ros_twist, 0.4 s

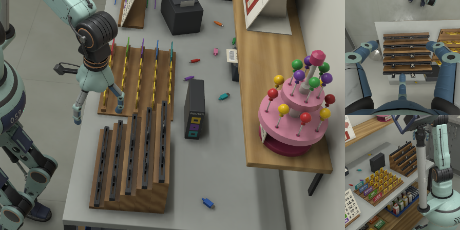R 406 -127 1125, -2 -1 -100, 25 97 -1, 112, tips 0 -65 147, 55 31 147, -55 31 147. Base. Camera 804 -989 2132, -14 67 -73, 94 32 11

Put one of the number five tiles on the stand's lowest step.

twist: {linear: {x: 0.064, y: 0.205, z: -0.095}, angular: {x: -0.03, y: 0.03, z: -0.51}}
gripper: {position: 0.084}
thumb: {thumb_x: 0.000, thumb_y: 0.023, thumb_z: 0.000}
index: {index_x: -0.030, index_y: -0.017, index_z: -0.001}
middle: {middle_x: 0.030, middle_y: -0.017, middle_z: -0.001}
cmd_vel: {linear: {x: 0.000, y: 0.000}, angular: {z: 0.000}}
